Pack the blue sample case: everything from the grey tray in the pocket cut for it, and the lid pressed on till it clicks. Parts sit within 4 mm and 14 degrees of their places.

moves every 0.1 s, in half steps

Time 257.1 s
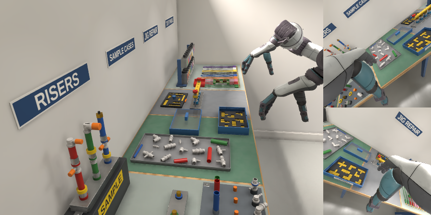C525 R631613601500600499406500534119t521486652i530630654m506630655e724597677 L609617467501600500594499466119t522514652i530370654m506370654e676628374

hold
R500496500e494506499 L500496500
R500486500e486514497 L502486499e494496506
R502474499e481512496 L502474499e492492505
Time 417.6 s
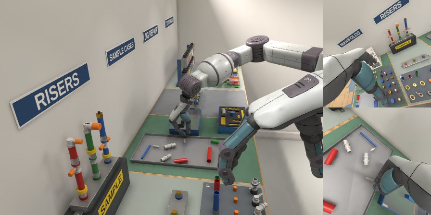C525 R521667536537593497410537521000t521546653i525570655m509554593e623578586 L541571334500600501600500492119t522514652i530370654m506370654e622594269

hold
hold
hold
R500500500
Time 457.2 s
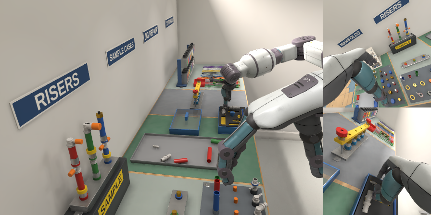C525 R588662601498600492529508595010t524536633i526579635m509554592e691585602 L541570334500600501600500492119t522514652i530370654m506370654e622594269

R434472452502468499500
R412490438503458498500
R401500431502454499500
R397502429501454502500e413484499
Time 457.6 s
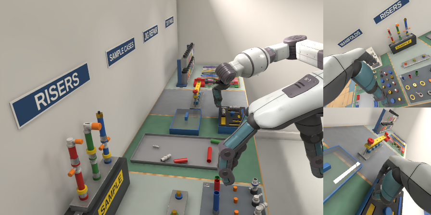C525 R571659589501600493501507600009t524537633i526579635m509554593e677583602 L541571334500600501600500492119t522514652i530370654m506370654e622594269

R399502429501454502500
R399500429502454503500
R401506428501454502500
R399504429501454502500e414486482
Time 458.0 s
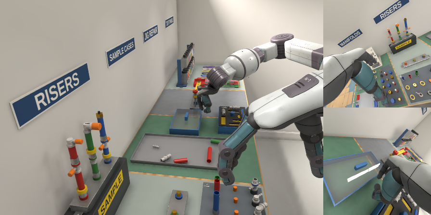C525 R550659574503600495468505595009t524537633i526579635m509554593e658580600 L541570334500600501600500492119t522514652i530370654m506370654e622593269

R398504430502454503500e418484479
R399502429500454504500
R399504429500454504500
R399502429500454504500
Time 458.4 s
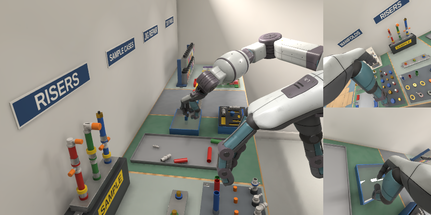C525 R528660559504600498438504579009t524537633i526579635m509554593e641577595 L541571334500600501600500492119t522514652i530370654m506370654e622594269

R399504429500454504500e424492468
R399504429499454503500e425492465
R399504429500454504500e426496462
R401506431500454504500e429498460
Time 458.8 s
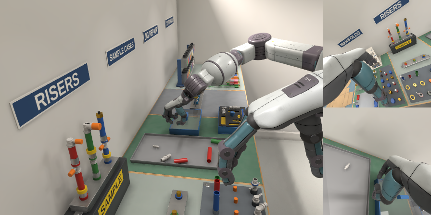C525 R507661544503600500416503554009t524537633i526579635m509554593e624576587 L541571334500600501600500492119t522514652i530370654m506370654e622594269

R403510434500456504500
R408518438499458506500
R426538448498466504500
R444540465498476504500
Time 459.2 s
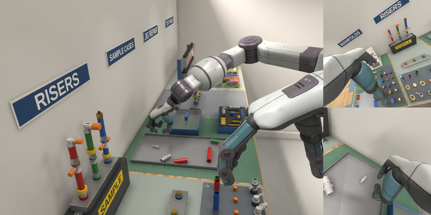C525 R488665531501600501404501526009t524537633i526579635m509554593e610578578 L541571334500600501600500492119t522514652i530370654m506370654e622593269

R468534480499486503500e473512480
R487518494
hold
R501498502
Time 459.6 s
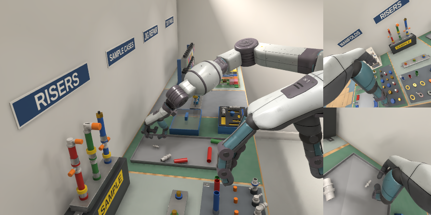C525 R483669528500600501402500520009t524537633i526579635m509554593e606579575 L541571334500600501600500492119t522514652i530370654m506370654e622594269

hold
hold
hold
R498502501
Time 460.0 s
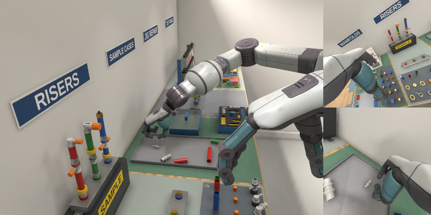C525 R483669528500600500402500520009t524537633i526579635m509554593e606580575 L541571334500600501600500492119t522514652i530370654m506370654e622594269

hold
hold
hold
Rt500496500i499504500
Rt500492501i499507500
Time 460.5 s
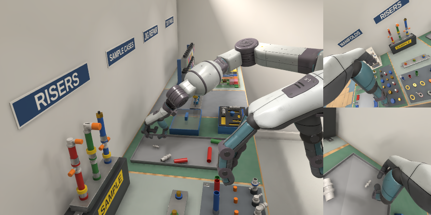C525 R483670528500600500402500520011t524536633i526580635m509554593e606580575 L541570334500600501600500492119t522514652i530370654m506370654e622594269

Rt500490501i499510500
Rt500491500i499509500
Rt500494499
hold
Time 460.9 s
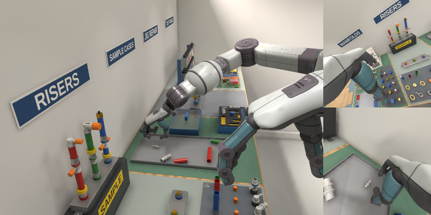C525 R483670528500600500402500520027t524525634i525592635m509554593e606580575 L541570334500600501600500492119t522514652i530370654m506370654e622594269

hold
hold
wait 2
R500504493500512500500
R500510481498532501500
